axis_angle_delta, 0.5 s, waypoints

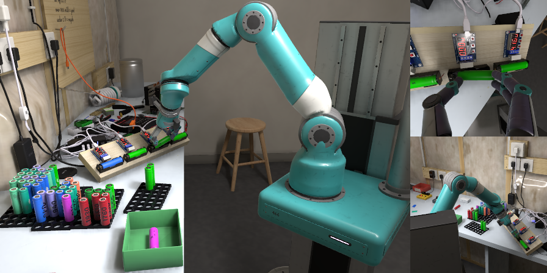R 163 -460 65, -21 -49 -85, -98 7 21, 47, tips 0 -33 122, 10 28 123, -10 28 123. Camera 817 297 427, -70 -63 -34, -66 75 0

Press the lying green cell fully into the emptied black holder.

position: 0.2 -0.2 -0.2; rotation: 0.06 -0.42 0.91 0.6; gripper: 3.2; thumb: 0.0 0.6 -0.1; index: 0.0 -0.2 -0.1; middle: 0.0 -0.1 -0.1
